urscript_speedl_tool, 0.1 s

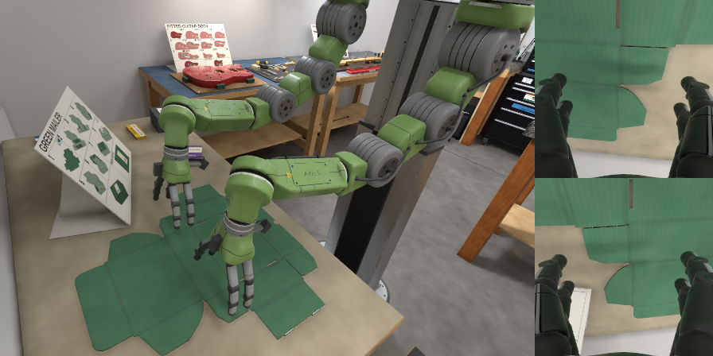R -205 535 619, -9 98 -17, 60 -9 -80, 126, tips 18 -74 147, 18 74 147, -18 74 147, -18 -74 147. L -48 536 409, -19 98 -4, 60 9 -80, 126, tips 18 74 147, 18 -74 147, -18 -74 147, -18 74 147. Base. Camera 611, 5 56 83, 100 -9 0

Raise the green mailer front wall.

speedl(in_tool([0.057, 0.003, 0.151, 0.00, 0.00, 0.00]), a=5) # right
rq_move(0) # right
set_thumb([0.000, 0.000, 0.000]) # right
set_index([0.000, 0.000, 0.000]) # right
set_middle([0.000, 0.000, 0.000]) # right
set_ring([0.000, 0.000, 0.000]) # right
speedl(in_tool([0.069, 0.030, 0.149, -0.01, 0.00, -0.08]), a=5) # left
rq_move(0) # left
set_thumb([0.000, 0.000, 0.000]) # left
set_index([0.000, 0.000, 0.000]) # left
set_middle([0.000, 0.000, 0.000]) # left
set_ring([0.000, 0.000, 0.000]) # left
set_base([0.000, 0.000, 0.00])
